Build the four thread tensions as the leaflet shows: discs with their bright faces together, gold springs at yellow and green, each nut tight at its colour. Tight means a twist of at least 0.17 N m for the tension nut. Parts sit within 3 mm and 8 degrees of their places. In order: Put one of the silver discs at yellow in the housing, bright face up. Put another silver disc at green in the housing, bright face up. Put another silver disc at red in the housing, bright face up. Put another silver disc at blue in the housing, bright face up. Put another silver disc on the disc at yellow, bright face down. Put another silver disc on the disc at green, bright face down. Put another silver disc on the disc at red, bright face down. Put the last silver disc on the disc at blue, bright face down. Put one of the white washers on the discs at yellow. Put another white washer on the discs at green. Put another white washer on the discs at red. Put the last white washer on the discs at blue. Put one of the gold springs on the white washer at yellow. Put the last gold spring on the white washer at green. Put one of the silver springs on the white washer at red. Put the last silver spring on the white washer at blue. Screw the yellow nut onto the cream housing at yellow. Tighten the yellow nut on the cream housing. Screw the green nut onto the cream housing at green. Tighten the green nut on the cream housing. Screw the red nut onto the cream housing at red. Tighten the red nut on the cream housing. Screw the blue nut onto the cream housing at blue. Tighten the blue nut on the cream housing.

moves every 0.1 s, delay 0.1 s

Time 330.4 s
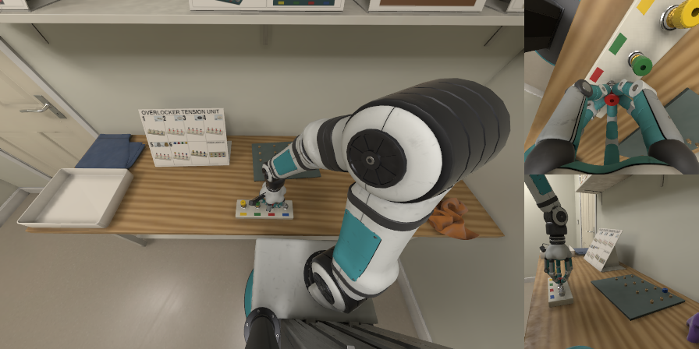C555 R510676337500600500540500592017t500484646i515494646m511513646r491514646l484496646e536530285

R501499500501522500500
R501498500501522500500i483510489m486488490r508483490l519503489
R501498500500522500500
R501499500500521500500i483511488r507483489l519501488
R501499500500521500500
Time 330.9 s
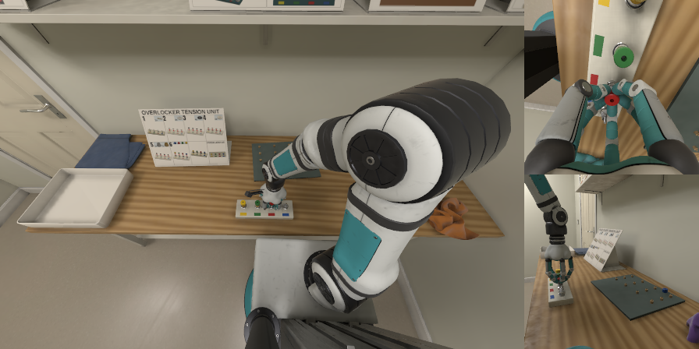C555 R510676337500600500573500568017t500484646i515493646m511513646r491514646l484496646e536530285

R501498500500522500500
R501498500500522500500m484489489l519501489
R501499500500522500500
R501498500500522500500
R501498500500522500500i483513488r506482490l520499489
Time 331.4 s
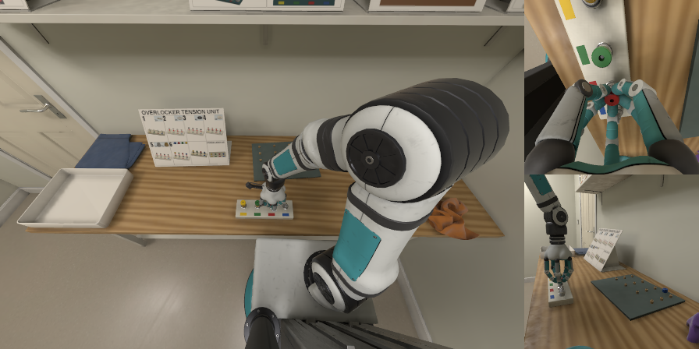C555 R510676337500600499594500533017t500484646i515493646m512513646r492514646l484497646e536530285

R501499500500519500500
R501498500500511500500i484515488m483490489r504481489l520497488
Ri486516488m483491490l521495488
hold
Ri486518488m482492490r503479489l522493488
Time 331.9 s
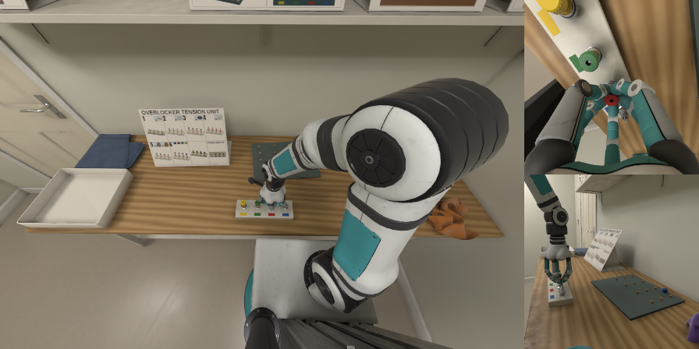C556 R510676337500600499599500517017t500484646i514492646m512512645r492515646l484498646e536530285

hold
hold
Ri486518488r502479489l522492488
hold
hold
